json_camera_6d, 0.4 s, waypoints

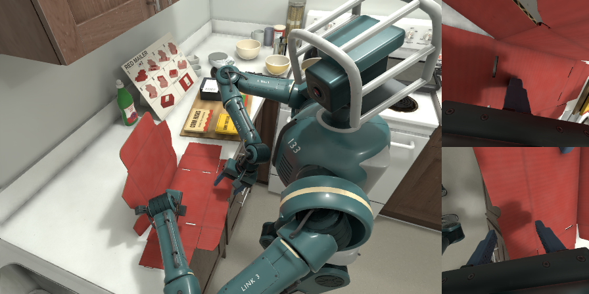R 20 144 959, -44 59 68, -88 -44 -19, 70. L -149 214 905, 3 27 96, 16 -95 27, 0. Base. Camera 788, -3 -73 -69
{"right": {"position": [0.020, 0.144, 0.959], "rotation": [-0.184, 0.678, -0.711, -0.877, -0.440, -0.192], "gripper": 0.070}, "left": {"position": [-0.149, 0.214, 0.905], "rotation": [-0.987, -0.144, 0.069, 0.157, -0.951, 0.266], "gripper": 0.000}, "base": [0.000, 0.000, 0.000]}

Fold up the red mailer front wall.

{"right": {"position": [0.002, 0.141, 0.962], "rotation": [-0.178, 0.666, -0.725, -0.850, -0.475, -0.228], "gripper": 0.068}, "left": {"position": [-0.148, 0.222, 0.910], "rotation": [-0.987, -0.137, 0.077, 0.154, -0.949, 0.277], "gripper": 0.000}, "base": [0.000, 0.000, 0.000]}
